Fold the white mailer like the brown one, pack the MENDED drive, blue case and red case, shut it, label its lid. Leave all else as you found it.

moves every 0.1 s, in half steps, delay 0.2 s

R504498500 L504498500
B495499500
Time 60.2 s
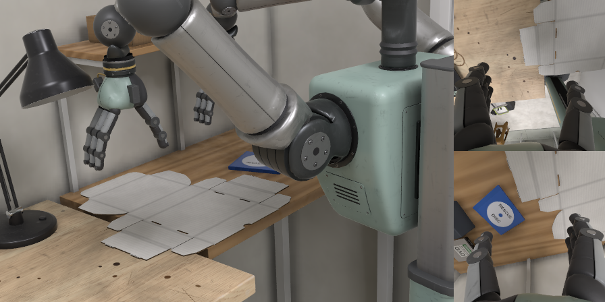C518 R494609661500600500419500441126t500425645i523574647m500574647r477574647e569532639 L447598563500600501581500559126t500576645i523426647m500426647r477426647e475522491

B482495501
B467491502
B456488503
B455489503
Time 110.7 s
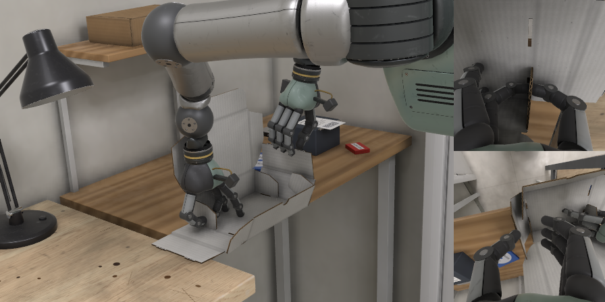C518 R531617615481598501429487431035t500475644i523528646m500528647r477528647e611530642 L481649585504600505431506427000t500510627i523420644m500495630r477419644e477539518

R544520582499492490500t500498500
R540538570498492492500
R529568551496494498500
R511586523494498504500
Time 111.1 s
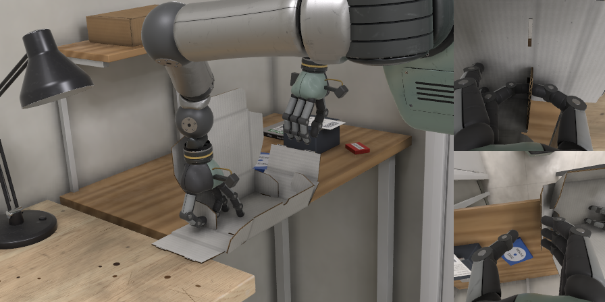C518 R541618634488599498433491426039t500471645i523528646m500528647r477528647e619526643 L481649585504600505431506427000t500510627i523420644m500495630r477419644e477538518

R481558483492500506500
R451510448492500508500
R434480429492500508500e458500498
R434476427492500506500e452496496
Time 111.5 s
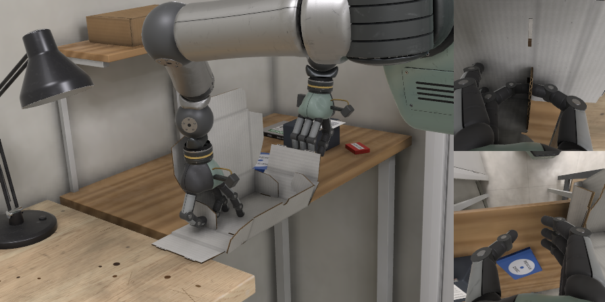C518 R543633640487599493435486425040t500470645i523528646m500528647r477528647e621534643 L481649585504600505431506427000t500510627i523420644m500495630r477419644e477538518

R432478425498500502500e435498491
R432482427506500496500e411496484
R443498435513500487500e391492475
R458512452521502479500
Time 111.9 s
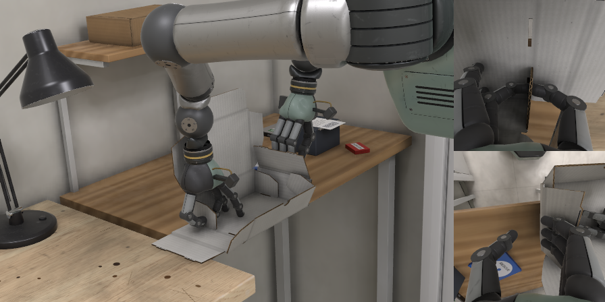C518 R530628625483598489436481426040t500470645i523527646m500528647r477528647e611533642 L481649585504600505431506427000t500510627i523420644m500495630r477419644e477539518

R473530471525502479500i500503501
R485544481523502481500m500503501e408508457
R496532492513502489500i500507502m500504501r500502500e447498473
R500510498506500496500i500509503m500505501r500501500e475490487
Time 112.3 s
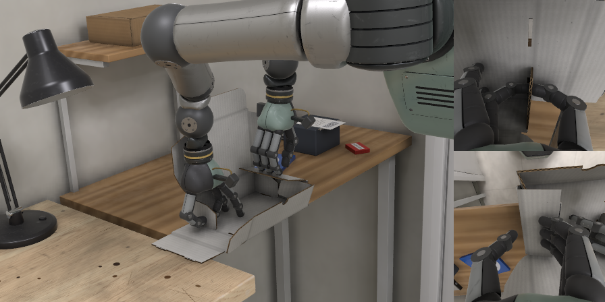C518 R520630614495600502434499425037t500470645i523523645m500525646r477527646e588532635 L481649585504600505431506427000t500510627i523420644m500495630r477419644e477539518

R504502502i500511504m500506502e492492496
Ri500512504m500505501
R502512502i500512503m500501500
R502522502i500512503m500499500
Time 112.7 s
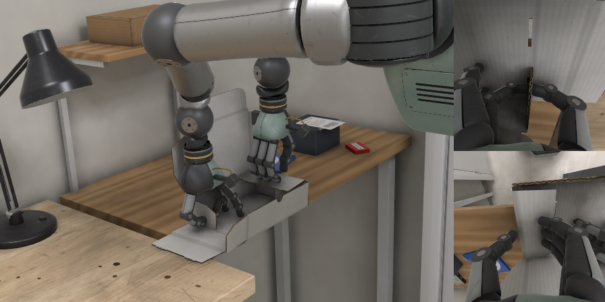C518 R520632613500600508434506425040t500470645i523523645m500528647r477528647e582530631 L481649585504600505431506427000t500510627i523420644m500495630r477419644e478539518

R504528504i500513503m500498500
R506534506i500515504
R508534508i500517504m500499500
Ri500517505
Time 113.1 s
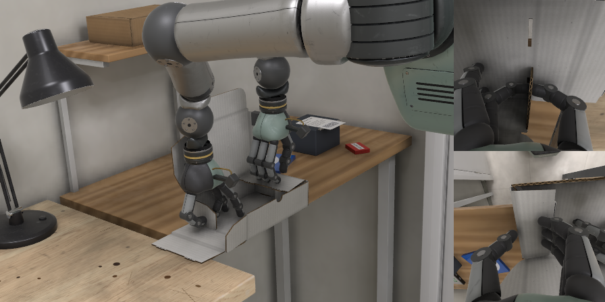C518 R519633613500600507434505425041t500470645i523522644m500529646r477528647e582530631 L481649585504600505432506427000t500510627i523420644m500495630r477419644e478539518

R506524506i500518505
Ri500519506
Ri500520506
R504514504i500521506
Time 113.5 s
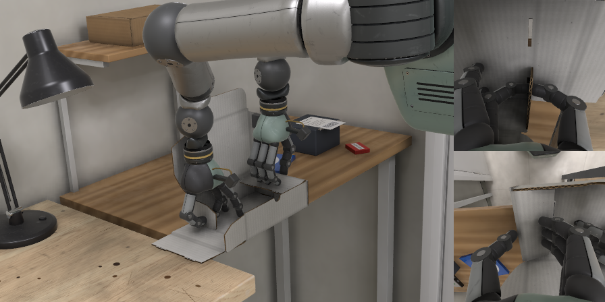C518 R520634613500600506434505425041t500470645i523524644m500529646r477528647e582531631 L481649585504600505431506427000t500510627i523420644m500495630r477419644e478539518

R502504502i500522506
R502496500i500520504
R502488500i500511502
R500486500i500503500
R502492500i500495499
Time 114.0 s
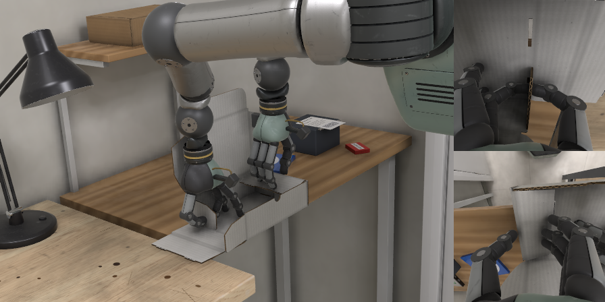C518 R520634613500600507434506425040t500470645i523541650m500528646r477528647e582531631 L481649585504600505431506427000t500510627i523420644m500495630r477419644e477539518

Ri500486497
Ri500485497
R500510502i500488498
R500522502i500494499
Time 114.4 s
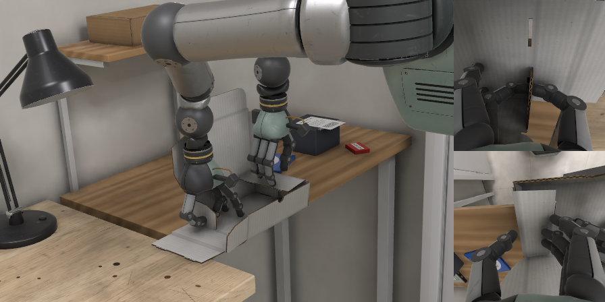C518 R520632613500600509434507425040t500470645i523540649m500528646r477528647e582530631 L481649585504600505431506427000t500510627i523420644m500495630r477419644e477539518

R502526502
R504526504i500497499
R504520504
Ri500498500
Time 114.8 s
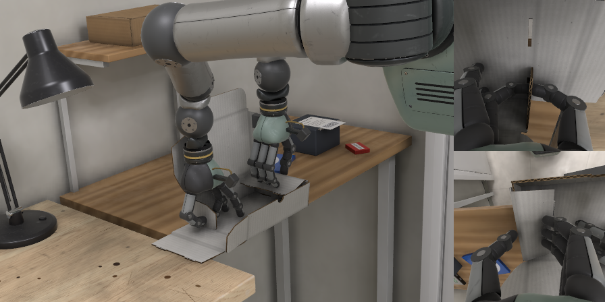C518 R520635613500600508434507425040t500470645i523530647m500528646r477528647e581532631 L481649585504600505431506427000t500510627i523420644m500495630r477419644e477539518

hold
hold
R504510504t500503500i500498500m500498500r500497500
R504518504t500505500i500496500m500495500r500495500
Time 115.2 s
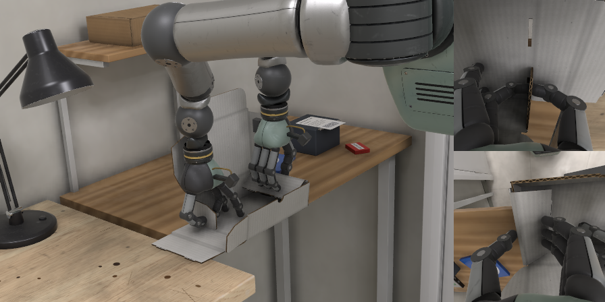C518 R520637614500600508434506425040t500470645i523528646m500528646r477528647e582533631 L481649585504600505431506427000t500510627i523420644m500495630r477419644e477539518

R504526504504500496500i500501500
R504530504506500494500t500505500m500496500r500495500
R504528504508500494500t500505500i500502501m500501500r500495500
R504520506508502494500t500505500r500501500
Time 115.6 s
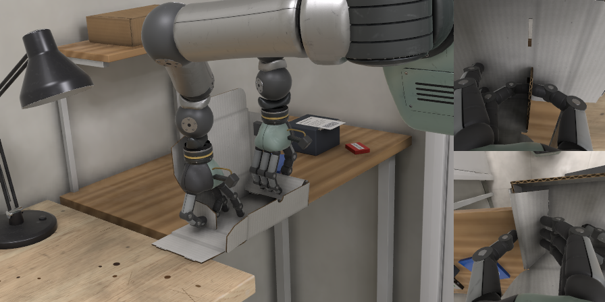C518 R521640614501600509434508425034t500474645i523526646m500525646r477524647e581535630 L481649585504600505432506427000t500510627i523420644m500495630r477419644e478539518

R504512506t500505500
R504506504502500498500t500505498i500497499m500497499r500497499
Rt500503498r500494499e494494496
R504504502t500503499i500497499m500495500r500493499
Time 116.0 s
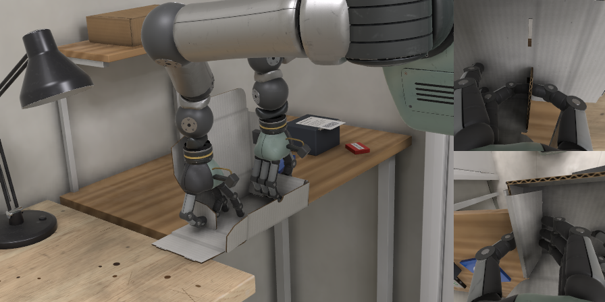C518 R521644615505599513434513426030t500478645i523528647m500526646r477524646e578537628 L481649585504600505431506427000t500510627i523420644m500495630r477419644e478539518

Rt500503499i500498500m500495500r500493499
R504502504t500504499i500498500
Rt500505499i500498500m500496499r500494499
Rt500506499i500497500m500495499r500493499
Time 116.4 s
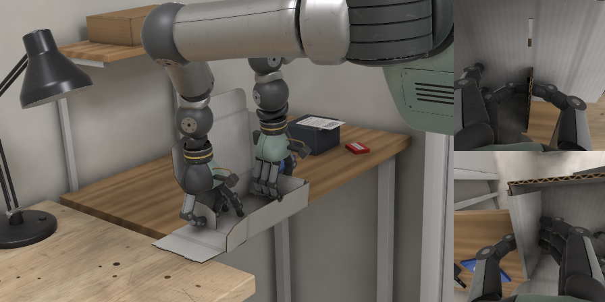C518 R521644615505599514434514426026t500480644i523525646m500523646r477522646e577536628 L481649585504600505431506427000t500510627i523420644m500495630r477419644e478539518

R504500504i500497500m500494499
Rt500506498i500496499m500494498r500491498
Rt500507498i500496499m500493498r500490497
Rt500508498i500495499m500492498r500489497
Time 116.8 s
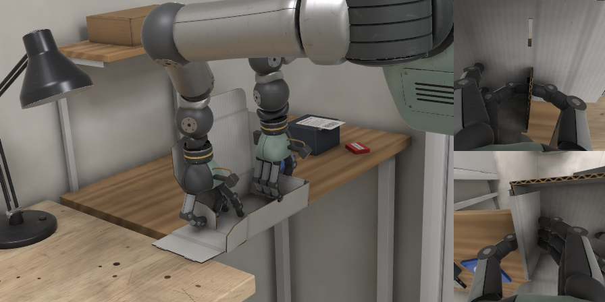C518 R522644616505599514434514426021t500483644i523523646m500522646r477521647e577536628 L481649585504600505431506427000t500510627i523420644m500495630r477419644e478538518

Rt500508497
Rt500509497i500496499m500493498r500489497
Rt500510496i500496499m500492498r500489496
Rt500511496i500496499r500489496
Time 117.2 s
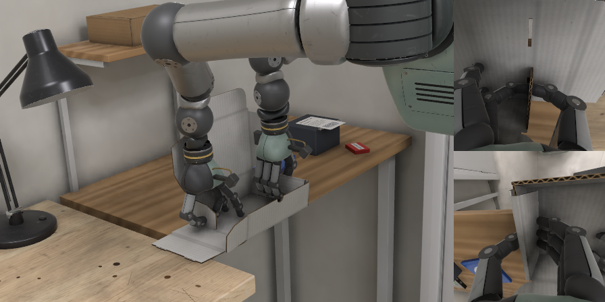C518 R522644616505599514434514426017t500485643i523520645m500519646r477518646e578536628 L481649585504600505431506427000t500510627i523420644m500495630r477419644e477538518

Rt500511496i500496499m500492498r500488496
Rt500512496i500496499m500492498
Rt500513495i500495499m500491497r500488496
R500498502t500513495m500491497r500487496 L504520498
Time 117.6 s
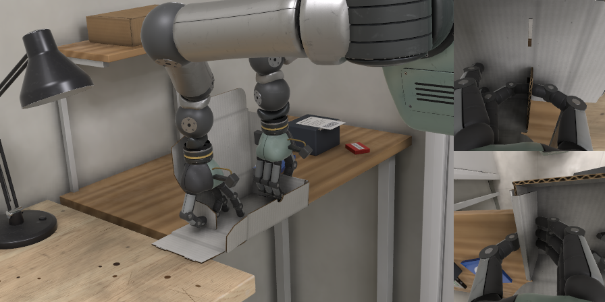C518 R522644616505599514434514426014t500486643i523518645m500517646r477517646e578536628 L481649585504600505431506427000t500510627i523420644m500495630r477419644e477538518

R504500504t500514494i500495499m500490497 L506520502
R506500508t500515494i500494499r500486495 L510520503
R506498510t500515493i500494498m500489496 L512520507
R509498512t500515493i500493498m500489496r500485494 L512520509496500502500
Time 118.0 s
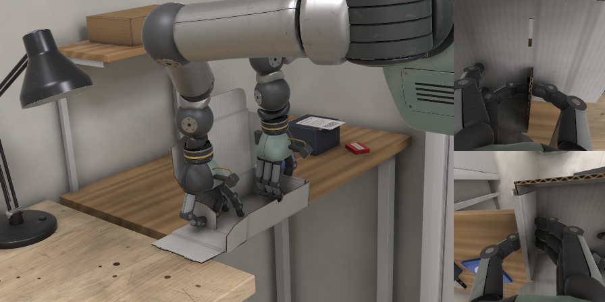C518 R522644616505599514434514426011t500487643i523517645m500516646r477515646e578536629 L481649586504600505432506427000t500510627i523420644m500495630r477420644e478539518

R509498512t500516493m500488496r500484494 L514520509
R509498512 L514520509
R506498510t500518491i500492497m500487495r500484493 L514520507
R506498510 L514520507
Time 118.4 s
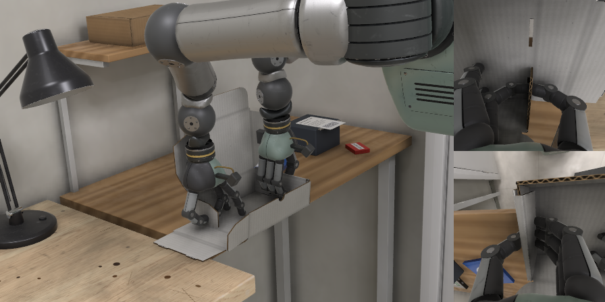C518 R524644618505599514434514426009t500488643i523516645m500515646r477515646e580536630 L482649587503600505432506427000t500510627i523420644m500495630r477420644e479539520

R508500510t500519491i500491497m500486495r500482493 L514520507
R508500510t500520490 L514520507
R509498512 L514520507
R509498512t500521489i500490496m500485494r500481491 L514520509
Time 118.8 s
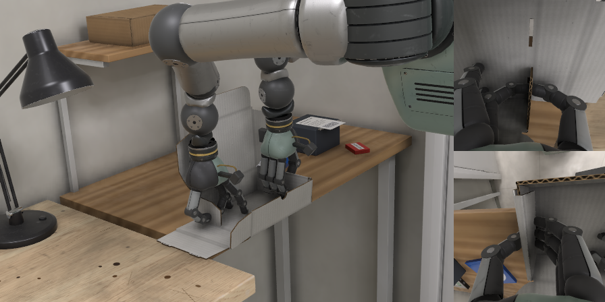C518 R525644620505599514434514426009t500489643i523516645m500515646r477514646e581536631 L483649589504600505432506427000t500510627i523420644m500495630r477420644e480539522

R508500510 L514520509
R506500508 L512520505
hold
hold
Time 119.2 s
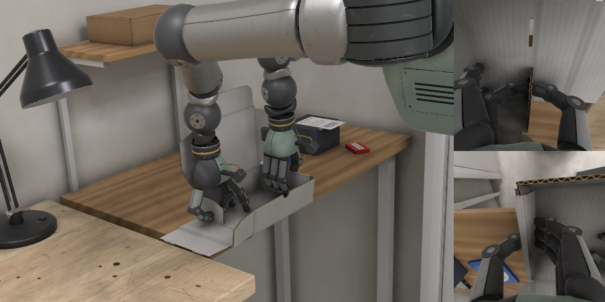C518 R526644622505599514434514426008t500489643i523515645m500515646r477514646e583535632 L484649592503600505432506427000t500510627i523420644m500495630r477420644e482540524

hold
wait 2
R504498504
hold
hold
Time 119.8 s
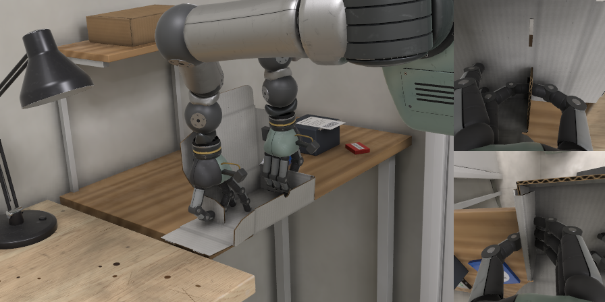C518 R527644623505599514434514426008t500489643i523515645m500515646r477514646e583535632 L485649592503600505432506427000t500510627i523420644m500495630r477420644e482540524

hold
R502502500504502496500
R500506500508502494500
R500510500510502492500
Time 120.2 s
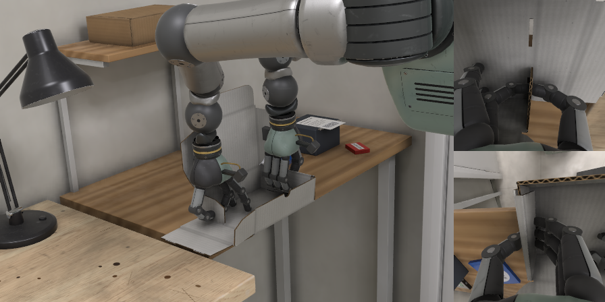C518 R527644623505599513434513426008t500489643i523515645m500515646r477514646e584535632 L485649592504600505432506427000t500510627i523420644m500495630r477420644e482540524

R500512500510502492500
hold
R502512502
hold
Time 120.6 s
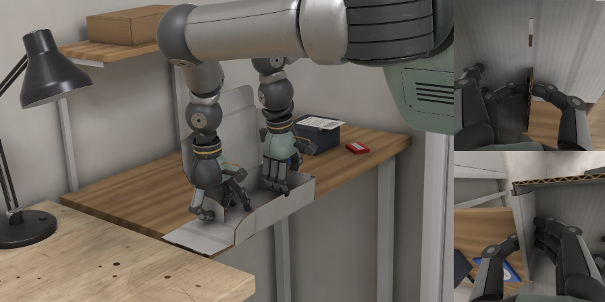C518 R527645623510598519434521427008t500488643i523514645m500514646r477513646e579536629 L485649592503600505432506427000t500510627i523420644m500495630r477420644e483540524

hold
Rt500512495i500496499m500493497r500490496
Rt500501500i500499500m500499500r500499500
Rt500499500i500501500m500501500r500501500
hold
Rt500500499i500502500m500501500r500501500
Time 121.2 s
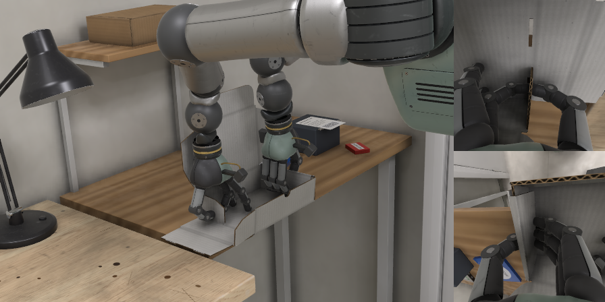C518 R527645623510597520434522428009t500487644i523514644m500514645r477514646e578536628 L485649592503600505432506427000t500510627i523420644m500495630r477420644e483540524

Rt500500499m500501500r500501500
Rt500495500i500505500m500505500r500505500
Rt500490500i500510501m500508500r500508500
Rt500490501i500511502m500509501r500508500
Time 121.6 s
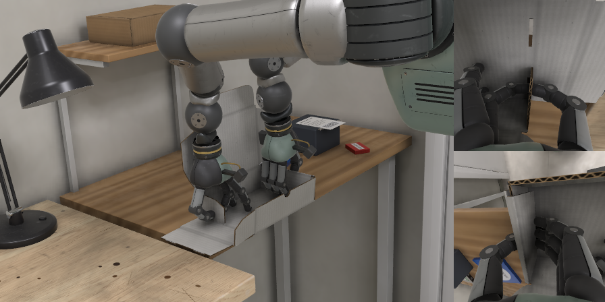C518 R527646623511597520434522428013t500485644i523517645m500516646r477516646e578537628 L485649592503600505432506427000t500510627i523420644m500495630r477420644e483540524

Rt500493501i500510502m500507501r500507501
Rt500497501m500505501
Ri500508502m500504501r500500501
R500486500496498504500i500508502r500498500
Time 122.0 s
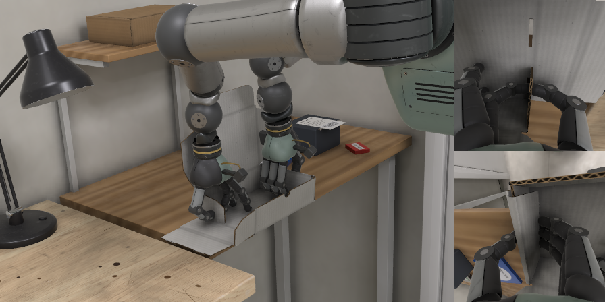C518 R527646623511597520434522428030t500477644i523523645m500524646r477524646e578537628 L485649592503600505432506427000t500510627i523420644m500495630r477420644e483540524

R500456502491498510500i500508503r500497500
R502436506485500515500i500501501m500498500
R506434508481500517500i500495500m500497500r500496499
R513448513481498517500i500493499m500496500
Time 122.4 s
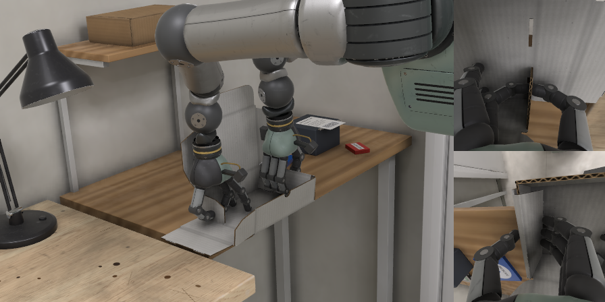C518 R527642623508598517434518427034t500476645i523531647m500528647r477526647e582534631 L485649592504600505432506427000t500510627i523420644m500495630r477420644e483540524

R519464523483498515500i500493499e574480528
R519480521485498513500m500498500r500499500
R511490511r500501500
R504498504496500502500r500501500
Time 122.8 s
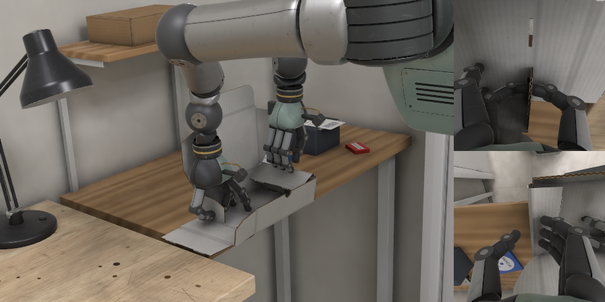C518 R529630626496600504434500425031t500476645i523526647m500524647r477522646e598528638 L485649592503600505432506427000t500510627i523420644m500495630r477420644e482540524

hold
hold
hold
hold
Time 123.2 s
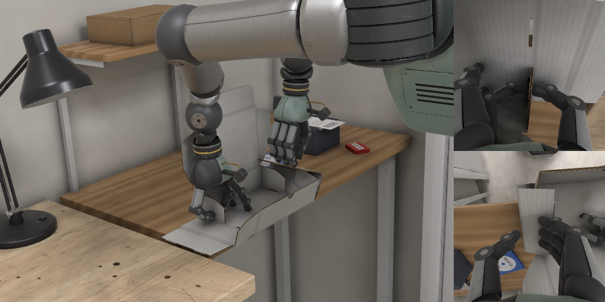C518 R531629628492600499434494425030t500476645i523523646m500523647r477523646e603528640 L485649592503600505432506427000t500510627i523420644m500495630r477420644e482540524

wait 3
R502504500489500511500t500496500i500504500m500503500r500504500
R506508502479500519500t500495500i500507500m500505500r500505500
R510510505473500523500i500508500
R506510504473498525500i500507501
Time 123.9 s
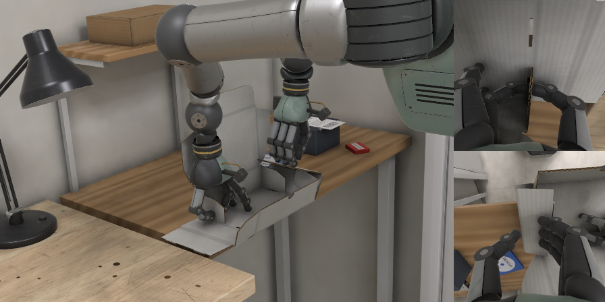C518 R530629627490599496434490425031t500475645i523523646m500524647r477524646e605529640 L485649592504600505432506427000t500510627i523420644m500495630r477420644e482540524

R500510496475498523500
R489508487481500519500
R477508473496500504500
R466508464512500491500
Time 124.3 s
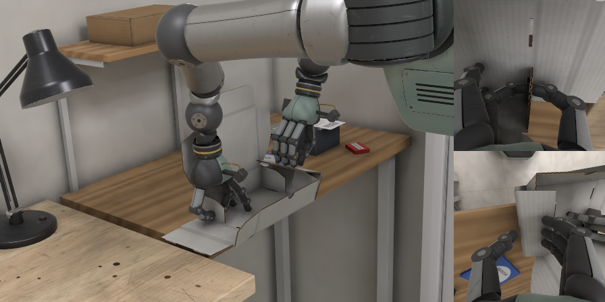C518 R531631627473594477439465429039t500471645i523530647m500528647r477528646e619534643 L485649592503600505432506427000t500510627i523420644m500495630r477420644e482540524

R470506469521502481500i500501500
R483504483525502477500i500499500e415480488 L506520496
R492502490527502475500e415476480
R496504492529502475500i500498500e411482476
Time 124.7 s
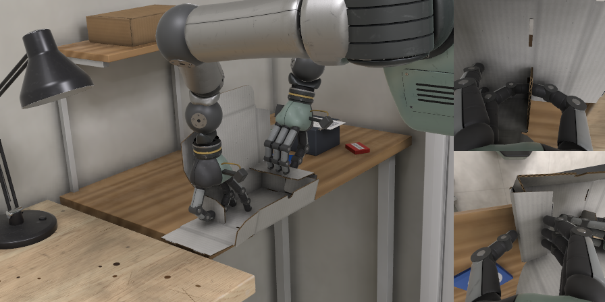C518 R526633622477596482437471428040t500470645i523531647m500528647r477528646e611535642 L485649592504600505432506427000t500510627i523420644m500495630r477420644e482540524

R496514494529502475500i500497500e408488469
R498518498527502477500i500497500
R500504500517502483500i500496500
R502494502
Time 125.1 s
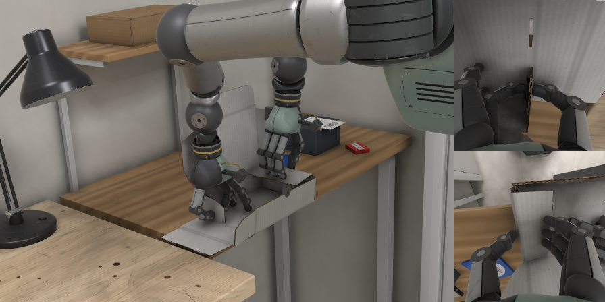C518 R525634620494600500434496425041t500470645i523531646m500528647r477528646e594531637 L485649592503600505432506427000t500510627i523420644m500495630r477420644e482540524

R504492504i500497500
R502496504502500500500i500497500
R500508502
R500518500
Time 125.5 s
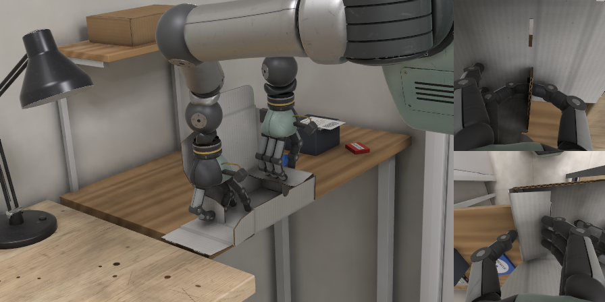C518 R525633620501600508433506426041t500470645i523528646m500528647r477528646e587530634 L485649592503600505432506427000t500510627i523420644m500495630r477420644e483540524

R502522502
R504522504
Rt500502500
R502506500i500500501
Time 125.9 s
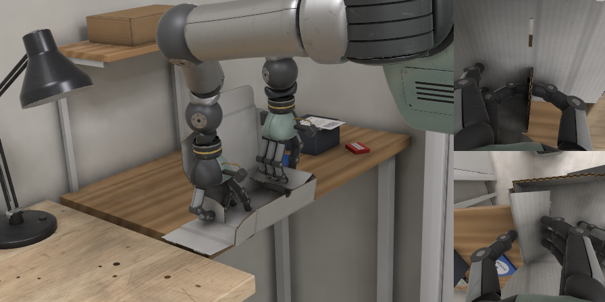C518 R525636620501600508433507426041t500469645i523527646m500528647r477528646e587531634 L485649592503600505432506427000t500510627i523420644m500495630r477420644e483540524

Rt500501500i500501501
hold
hold
R502508502i500499500m500498500r500499500
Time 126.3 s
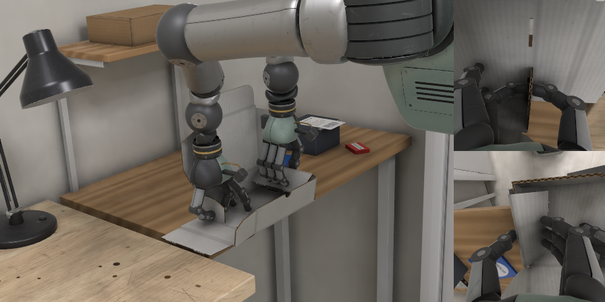C518 R525637620501600508433507426040t500470645i523527647m500528647r477528646e587532634 L485649592503600505432506427000t500510627i523420644m500495630r477420644e483540524

R504518504502500500500m500495500r500495500
R504524504504500498500
R504526504506500496500m500495500
R504524504508500494500m500501500r500495500
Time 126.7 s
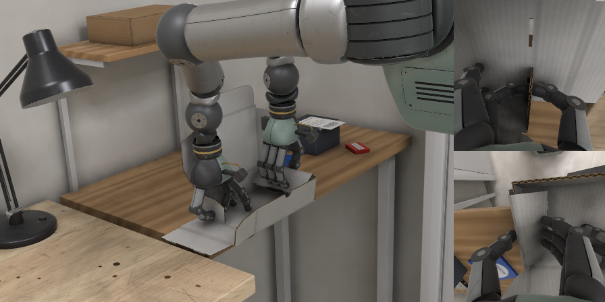C518 R525639621501600509433507426038t500471645i523527647m500527647r477527646e587533634 L485649592503600505432506427000t500510627i523420644m500495630r477420644e483540524

R504520506508500494500t500501500m500499500r500501500
R502512504t500506498i500497499m500498499r500498499
hold
R504502502t500505499m500497500r500498500
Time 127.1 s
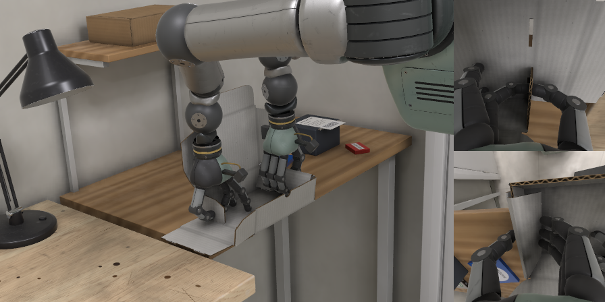C518 R526644622505599513433513427036t500471645i523526647m500525647r477523646e583535632 L485649592503600505432506427000t500510627i523420644m500495630r477420644e483540524

R504502504i500497500m500497500
hold
R504500504t500501500i500498500
hold
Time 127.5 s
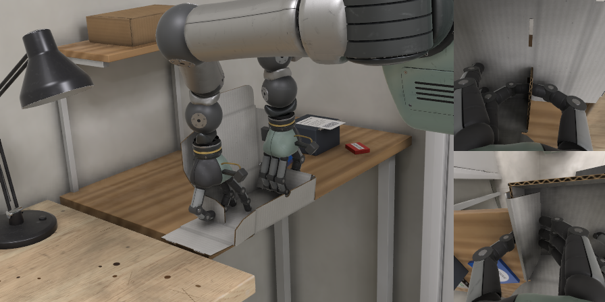C518 R526644622505599514433513427030t500476644i523525646m500523646r477523646e583536632 L485649592503600505432506427000t500510627i523420644m500495630r477420644e483540524

R506500506
hold
hold
hold
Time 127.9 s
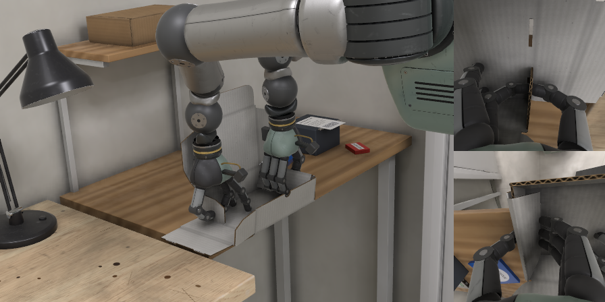C518 R526644622505599514433513427029t500477644i523525647m500523647r477523646e583536632 L485649592503600505432506427000t500510627i523420644m500495630r477420644e483540524

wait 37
R506500506498500500500
R506500508494500504500
R506500508494500506500
R508500508494500506500
R508500506492500504500
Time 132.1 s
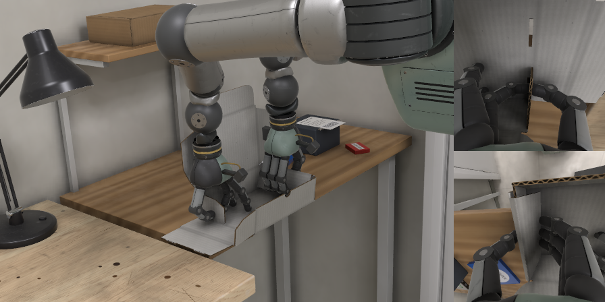C518 R527644622503599512433511426029t500477644i523525647m500524647r477523646e585536633 L485649592504600505432506427000t500510627i523420644m500495630r477419644e483540524

R506500506492500504500
Rr500497499
hold
hold
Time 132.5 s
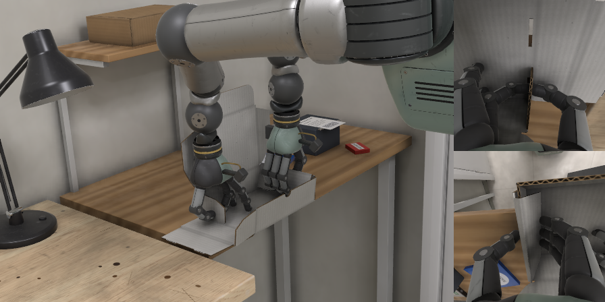C518 R527644623499600506433504426030t500477644i523525647m500524647r477524647e590536635 L485649592503600505432506427000t500510627i523420644m500495630r477419644e483540524

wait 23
R506498506
hold
hold
R506500506
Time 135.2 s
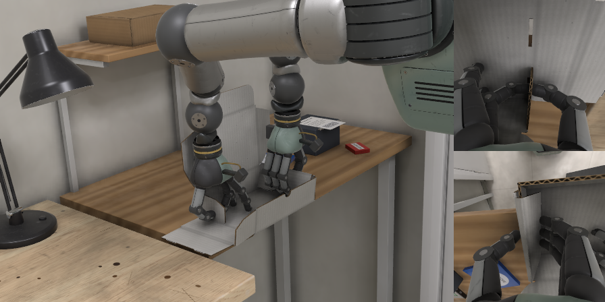C518 R527644623498600506433503426030t500477644i523525647m500525647r477524647e591536635 L485649592503600505432506427000t500510627i523420644m500495630r477419644e483540524

hold
R508498508
hold
Rt500501500
Rt500502500i500496499m500495499r500495499
